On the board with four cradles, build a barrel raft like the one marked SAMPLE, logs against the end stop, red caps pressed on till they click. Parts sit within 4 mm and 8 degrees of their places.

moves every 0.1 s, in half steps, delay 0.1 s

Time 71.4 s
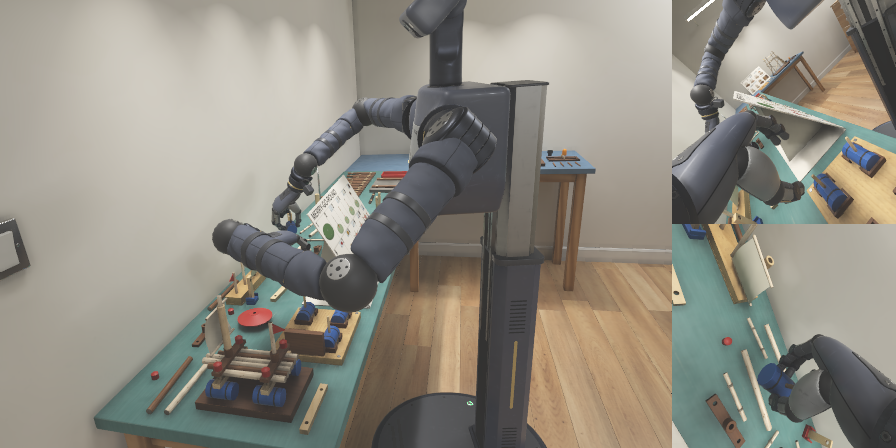C520 R460622598516594531402520492028t515525624i524568626m506568625r490543556l478541551e523540644 L474614500523592531445539426061t516491624i524415625m506415625r490460566l479461559e504584417

R519470378500554500500e395502428
R520472382500552497500e397498418
R518474389500548497500e407502412
R514478414501538499500e430496426
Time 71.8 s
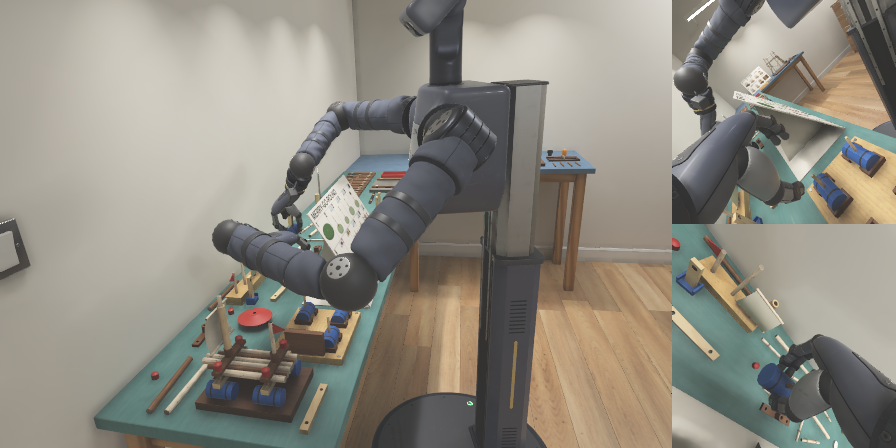C520 R464617575526594523405520525028t515525625i524568626m506568625r490543556l478541551e506541632 L474614500523592531445539426061t516491624i524415625m506415625r490460566l479461559e505584417

R510484440500526500500e453494442
R506494471500514500500e477496472
hold
hold
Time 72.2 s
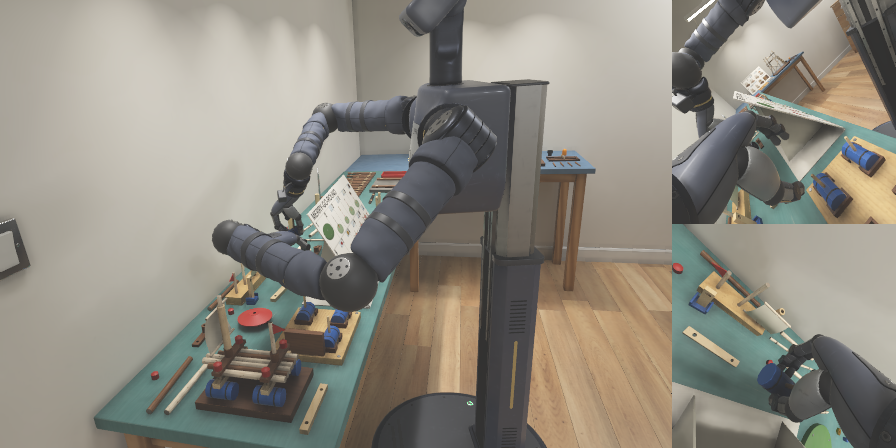C520 R466614564529594519411519541028t515525625i524568626m506568625r490543556l478541551e495540619 L474614500523592531445539426061t516491624i524415625m506415625r490460566l479461559e505584417

hold
B500500501
B500500510
B500500527
